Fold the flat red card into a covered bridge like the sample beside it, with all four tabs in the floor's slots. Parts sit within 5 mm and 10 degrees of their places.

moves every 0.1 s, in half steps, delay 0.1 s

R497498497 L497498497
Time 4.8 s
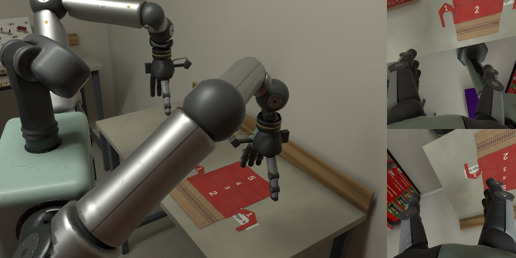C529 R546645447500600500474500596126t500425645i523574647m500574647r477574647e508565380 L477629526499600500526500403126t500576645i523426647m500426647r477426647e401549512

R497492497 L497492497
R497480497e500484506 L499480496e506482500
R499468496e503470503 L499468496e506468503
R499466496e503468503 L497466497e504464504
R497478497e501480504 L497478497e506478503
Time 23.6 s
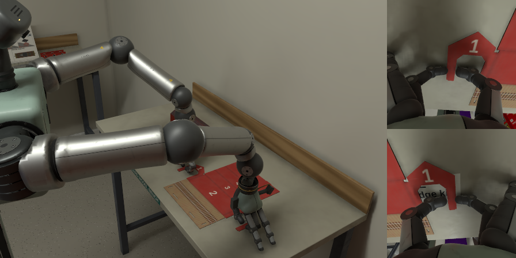C529 R542708468501600498553498415014t500483628i523603629m500514631r477603629e494603420 L494710545499600502553502415013t500516628i523398629m500486630r477398629e436599570

Rt500499500i500499501m500497499r500499501 L497502497t500500499i500504504m500504498r500504504
Rt500500499i500495504m500494497r500495505 Lt500500499i500506505m500504498r500506505
Rt500500499i500494505r500494505 Lt500498500i500506505m500505498r500506505
Ri500494505r500494505 Li500506505r500506505
Rt500501500i500494505m500495498r500494505 L497502495i500506505r500506505
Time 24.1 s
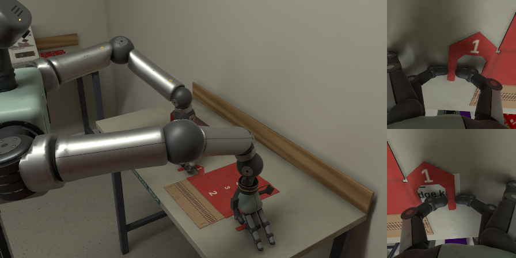C529 R542709467501600498552498415011t500484628i523599632m500513630r477599632e494603419 L493710545499600502553502415011t500516628i523401632m500487630r477401632e436599570

Rt500503499i500494505m500494497 Lt500498499i500506505m500507497r500506505
Ri500494505m500493497r500498502 Lt500497498i500505504m500509496r500505504
R496500501500500500500t500504498i500496503m500492496 L497502495500500502500t500496498i500504503m500510495r500504503
R496492501491500494500t500505498i500499501m500491495r500499501 L499494496509500506500t500495498m500511495
R495482503480498487500t500506498m500490495 L499484494518500512500t500494497m500511494
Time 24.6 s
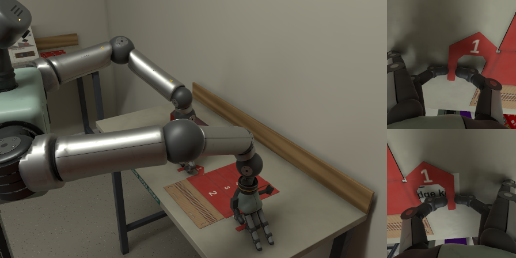C529 R542708467502600497552497415011t500484628i523595635m500512630r477596635e494603420 L493710545498600503553504415010t500516628i523404635m500488630r477403635e436599569

R495474505478500487500i500501499m500489494 L500476492522500513500t500493497i500501501m500512493r500501501
R492470506480500487500t500506497m500488493r500499500 L500470490520500511500m500513492
R490464510488500491500t500507496i500498501m500487492r500498501 L503464486511500507500i500501500r500501500
R486460515i500496503m500486492r500497502 L506460483503500503500t500494497i500502501m500512494r500502501
R483460521t500506496i500493504m500488493r500493504 L509458477t500495497m500510495
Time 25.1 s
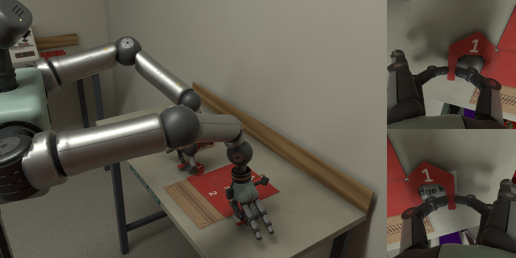C529 R542703468512597481551477417010t500485629i523593637m500513630r477593637e491598429 L494704544488597519551522417010t500515629i523408638m500488631r477408638e444595557

R482462525t500503498i500493504m500490495 L512460474t500496497i500506503m500508496r500506503
R482474525t500497503i500509493m500502501r500511491 L512472474t500502502i500489492m500500501r500489492
R485484521t500494504m500505503r500513491 L511484480t500504502m500497500
R490500510t500491503i500513491m500510503r500512491 L505498489t500508502i500487491m500493501r500487491
R498512498502500502500t500489502i500508494m500511501r500506495 L498510500t500510501i500493494m500491499r500493494
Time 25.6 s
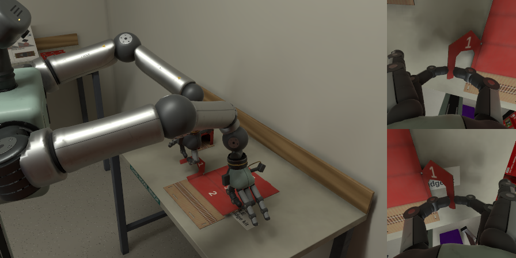C529 R539694472513597481551477417008t500488628i523595635m500514630r477597634e490594431 L496696540488597519551523417009t500513628i523404635m500486631r477404635e445591553

R505522489505500503500t500491501m500511499 L492522508495500497500t500510501m500491499r500497497
R506528483509500506500m500507499r500504496 L488528516491500494500t500507500
R507532479511500507500t500497500m500501499r500504496 L485532519490500491500m500499500r500498498
R509532477513500507500m500497500 L483532519488500491500r500496497
R506532483511500507500t500499500 L489530514489500493500
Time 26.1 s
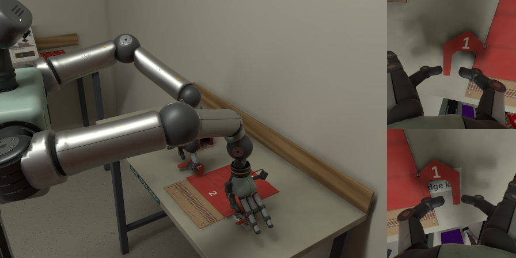C529 R541701470508599486552484416031t500477629i523602629m500526631r477600632e491597427 L495702542491599514552516416030t500523629i523398630m500476630r477400632e442594560

R502526492509500504500 L496526507491500494500r500497498
R498516498 L498516502m500501500
R498502500
hold
L496498499
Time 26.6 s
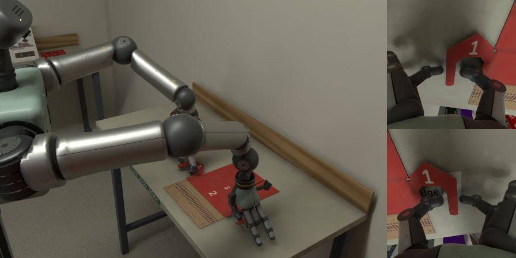C529 R542706468505600493553491415028t500476629i523603629m500522631r477600632e493601422 L494708544495600507552509415029t500524629i523398630m500478631r477397629e439598566

R496498499 L498500498
R493504505502500500500 L500506492498500500500
R490508510503500503500 L502508484496500499500
R490496510 L503494488
R492478506t500501500m500498500r500503497 L502478492t500498500i500499499m500502500
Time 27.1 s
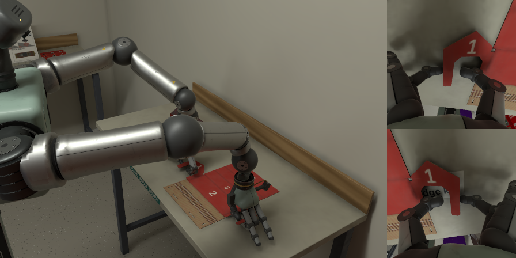C529 R541707469504600494553493415028t500476629i523603629m500522631r477600632e493602422 L494709542496600506552507415028t500524629i523398630m500478631r477398630e439599566

R490462508t500504500m500495500 L502464490500500498500t500495500m500505500
R489456512m500495500 L505456485
R486458517502500500500t500504500m500495500 L509456479498500500500m500505500
R483460523503500503500t500504500m500495500 L512460474496500499500t500497500m500505500
R480466526505500503500m500495500 L514466473495500497500t500497500m500505500
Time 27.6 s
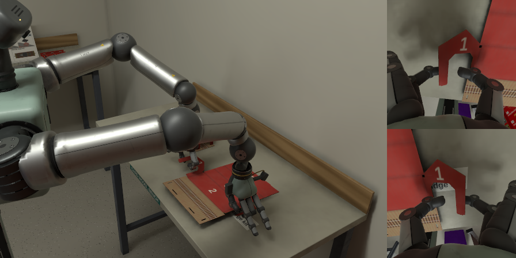C529 R538699473504600495553494415021t500479629i523603629m500518631r477599632e492597422 L496700539497600505552506415020t500520629i523399631m500482631r477398630e439594565

R479472528505500503500t500503500m500494500 L515472471495500497500t500497500m500505500
R479478530505500503500t500504499m500494499 L517476469495500497500t500497500m500499500
R479484530505500503500t500504499m500494499 L517482469497500497500t500496500m500498500
R482492525t500504500m500494500 L514490473497500497500t500496500
R486496517t500504500m500499500 L509496479t500496500
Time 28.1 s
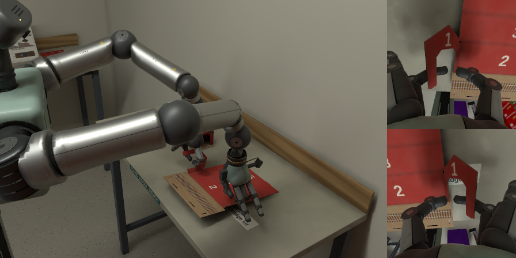C529 R533692481501600499553499415009t500484629i523603629m500511631r477599632e491593423 L501694531499600501553501415014t500517629i523399631m500485631r477398630e440591562

R492498508t500504500m500501500 L502498490t500496500
Rt500505500 Lt500496500
Rt500505500 Lt500496500
Rt500505500 Lt500496500
Rt500505500
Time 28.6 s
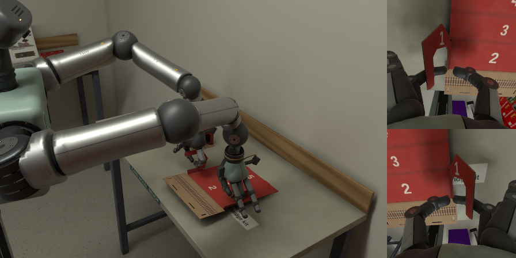C529 R532692483500600500553500415003t500489629i523603629m500510631r477599632e491593425 L503693528500600500553500415010t500511629i523399631m500484631r477398630e441592560

Rt500503497i500498502m500493496r500503498 Lt500497500
Rt500508493i500494505m500483489r500500499 Lt500497500
Rt500513488m500475481r500497502 Lt500499498i500499499m500506497r500500499
Rt500512490i500494505m500479484r500494505 Lt500494494i500502501m500516491r500502502
Rt500508494i500494505m500484489r500494505 Lt500488490i500504504m500524484r500505504
